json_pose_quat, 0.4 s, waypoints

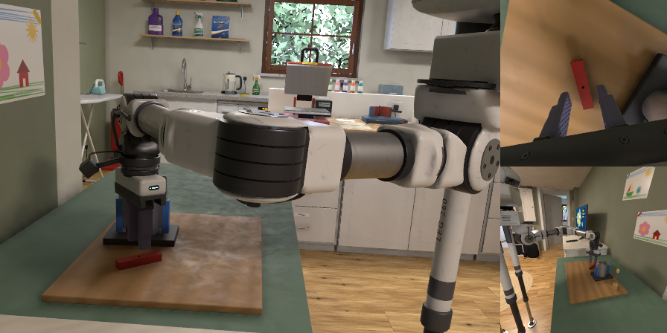R 709 -187 61, 0 0 -100, 45 -89 0, 36. Base. Camera 671 622 372, -19 -96 -21, -98 18 5
{"arm": {"position": [0.709, -0.187, 0.061], "rotation": [0.000, 0.973, 0.231, 0.002], "gripper": 0.036}, "base": [0.000, 0.000, 0.000]}

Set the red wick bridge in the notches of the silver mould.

{"arm": {"position": [0.709, -0.187, 0.030], "rotation": [0.000, 0.973, 0.230, 0.003]}}
